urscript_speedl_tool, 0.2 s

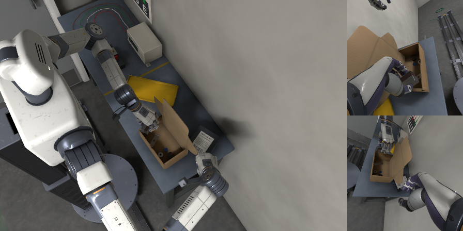R 124 1156 314, 0 100 0, -9 0 100, 24, tips 15 27 124, 21 66 125, 5 66 125, -12 67 122, -27 69 109. L -109 1289 553, -1 100 0, -87 0 49, 33, tips 16 -22 124, 21 -68 125, 4 -72 126, -13 -67 122, -28 -66 109. Base. Camera 2230, 1 90 43, 100 -2 0

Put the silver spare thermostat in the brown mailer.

speedl(in_tool([0.000, 0.000, 0.000, 0.00, 0.00, 0.00]), a=5) # right
rq_move(191) # right
set_thumb([0.000, 0.000, 0.000]) # right
set_index([0.000, 0.000, 0.000]) # right
set_middle([0.000, 0.000, 0.000]) # right
set_ring([0.000, 0.000, 0.000]) # right
set_little([0.000, 0.000, 0.000]) # right
speedl(in_tool([0.050, -0.204, -0.016, 0.01, 0.05, 0.18]), a=5) # left
rq_move(207) # left
set_thumb([-0.012, 0.005, 0.003]) # left
set_index([0.000, 0.000, 0.000]) # left
set_middle([0.000, 0.000, 0.000]) # left
set_ring([0.000, 0.000, 0.000]) # left
set_little([0.000, 0.000, 0.000]) # left
set_base([0.000, 0.000, 0.00])
